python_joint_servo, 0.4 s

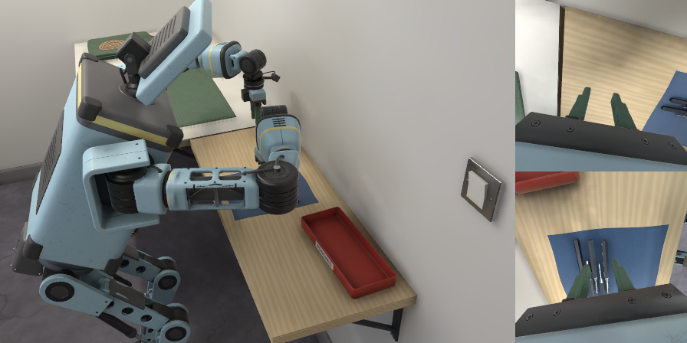R joints 120 24 -87 103 89 -93 161, 480 -64 71, 0 0 -100, -99 -14 0, 38. L joints 122 55 -86 102 91 -94 48, 523 300 92, 0 -1 -100, 1 -100 1, 38. Torso joints 341. Base. Camera 119 -1259 936, 21 81 -55, 96 -28 -5
right.servo_j([2.099, 0.417, -1.522, 1.797, 1.556, -1.616, 2.807])
right.gripper.move(0.038)
left.servo_j([2.135, 0.953, -1.504, 1.777, 1.594, -1.637, 0.835])
left.gripper.move(0.038)
torso.move(0.341)
base.move(0.000, 0.000, 0.000)

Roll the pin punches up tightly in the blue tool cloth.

right.servo_j([2.105, 0.410, -1.505, 1.726, 1.560, -1.632, 2.434])
